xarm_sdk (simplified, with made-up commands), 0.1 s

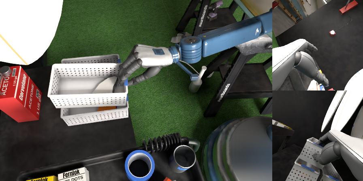R 549 -594 187, 74 -13 -66, 62 -28 74, 9, tips 21 49 176, 33 85 177, 9 74 177, -14 61 80, -31 59 72. L 536 44 379, 55 -82 14, -82 -56 -4, 136, tips 21 15 175, 30 -148 177, 6 -149 178, -18 -150 173, -40 -147 146. Camera 743 -235 812, -29 -42 -86, -84 54 2
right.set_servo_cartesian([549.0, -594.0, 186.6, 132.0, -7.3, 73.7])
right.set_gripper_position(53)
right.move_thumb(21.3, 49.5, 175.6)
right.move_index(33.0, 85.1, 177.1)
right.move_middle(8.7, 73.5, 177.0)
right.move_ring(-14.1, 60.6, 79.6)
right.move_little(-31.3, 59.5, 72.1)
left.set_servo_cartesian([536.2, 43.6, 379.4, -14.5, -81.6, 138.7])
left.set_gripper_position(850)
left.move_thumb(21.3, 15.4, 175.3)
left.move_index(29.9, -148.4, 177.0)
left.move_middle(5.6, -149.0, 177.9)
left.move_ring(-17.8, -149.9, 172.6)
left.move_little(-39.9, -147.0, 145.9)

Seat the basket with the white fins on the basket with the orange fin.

right.set_servo_cartesian([548.9, -593.3, 187.2, 131.6, -7.2, 73.7])
right.set_gripper_position(0)
right.move_thumb(21.5, 59.3, 172.7)
right.move_index(32.5, 81.3, 176.1)
right.move_middle(8.4, 69.8, 175.0)
right.move_ring(-14.3, 60.5, 79.3)
right.move_little(-30.8, 59.4, 72.0)
left.set_servo_cartesian([536.1, 44.0, 379.4, -14.4, -81.5, 138.7])
